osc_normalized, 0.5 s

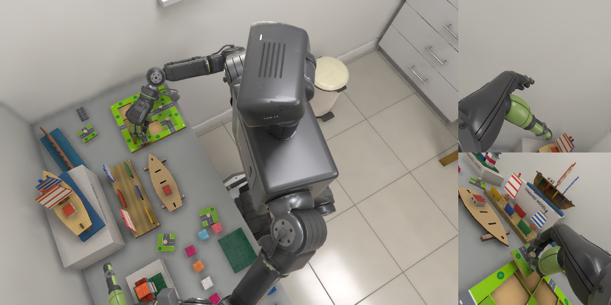R 406 -309 75, 24 27 -93, 66 66 36, 8, tips 15 34 124, 24 57 125, 6 57 125, -10 42 57, -22 41 52. L 486 230 511, 59 -76 -28, -81 -53 -26, 96, tips 15 12 123, 21 -106 124, 4 -106 125, -13 -107 122, -28 -104 102. Base. Camera 217 274 1136, -10 -37 -93, -97 25 0

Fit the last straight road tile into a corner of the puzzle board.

[0.127, -0.159, -0.106, 0.020, -0.009, 0.078, 1.00, 0.000, 0.000, 0.000, 0.000, 0.000, 0.000, 0.000, 0.000, 0.000, 0.000, 0.004, -0.006, 0.000, 0.000, 0.000, 0.001, -0.002, 0.000, 0.000, 0.000, 0.000, -1.00, 0.000, 0.000, 0.000, 0.000, 0.000, 0.000, 0.000, 0.000, 0.000, 0.000, 0.000, 0.000, 0.000, 0.000, 0.000, 0.000, 0.000, 0.000]
